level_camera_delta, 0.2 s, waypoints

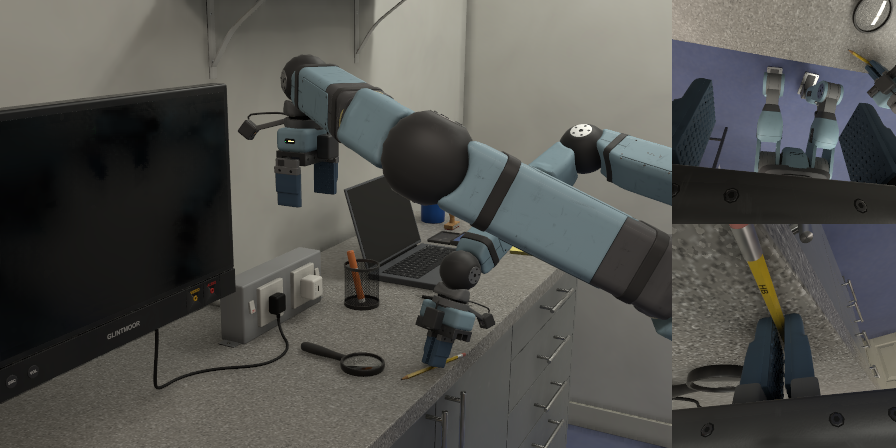R 181 630 1420, -29 93 -24, 64 0 -77, 6. L -46 270 1247, 0 100 0, 51 0 86, 94. Camera 648, 0 25 97, 100 1 0

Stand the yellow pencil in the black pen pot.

R500481503500500500494 L500500500
